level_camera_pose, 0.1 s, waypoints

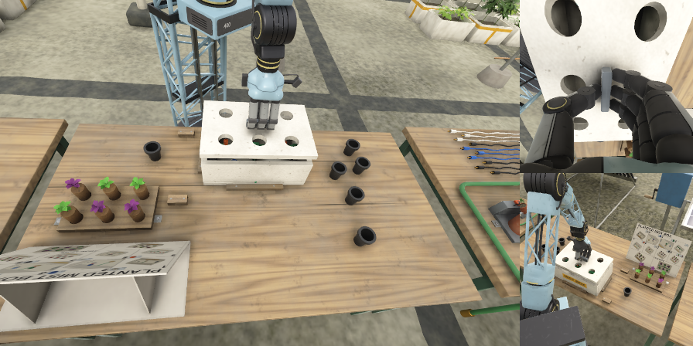R 63 518 583, 0 100 -5, 8 -5 -100, 10, tips 0 -18 175, 30 15 178, 0 15 178, -30 15 178. Camera 716, 10 81 58, 99 -12 0
R516630396500600495508495400010t500500500i500500500m500500500r500500500

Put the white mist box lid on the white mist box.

R516631396500600495508495400000t500521491i500489496m500489496r500487495
